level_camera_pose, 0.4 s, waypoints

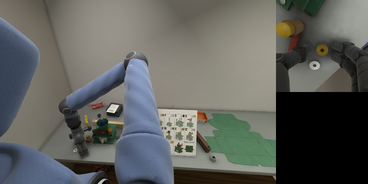R -380 776 564, -1 100 1, 49 1 -87, 41, tips 0 -33 177, 15 30 178, -15 31 178. Base. Camera 798, 0 51 86, 100 1 0
R405694391499600501549501413041t500500500i500500500m500500500 B500500500

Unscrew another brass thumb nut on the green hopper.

R406687391499600501549501413004t500505499i500498500m500496500
